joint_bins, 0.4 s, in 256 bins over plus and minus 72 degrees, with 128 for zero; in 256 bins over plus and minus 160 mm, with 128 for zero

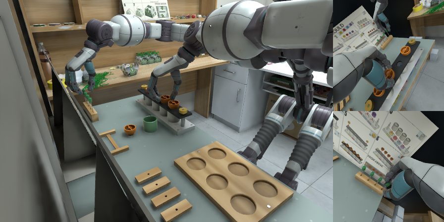R joints -41 103 83 96 81 -60 21, 785 -542 101, 0 0 -100, 100 1 0, 26, tips 22 33 153, 34 79 155, 9 79 155. L joints 142 10 -96 117 65 -67 79, 562 -261 96, 0 -3 -100, -80 60 -1, 33, tips 22 -31 153, 34 -85 154, 9 -85 154. Torso joints 271. Camera 1020 336 408, -55 -71 -45, -79 62 -2

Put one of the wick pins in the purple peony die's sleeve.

128 128 128 128 128 128 128 19 128 133 128 128 121 128 128 122 128 128 128 128 128 128 128 128 39 128 128 128 128 128 128 128 128 128 128
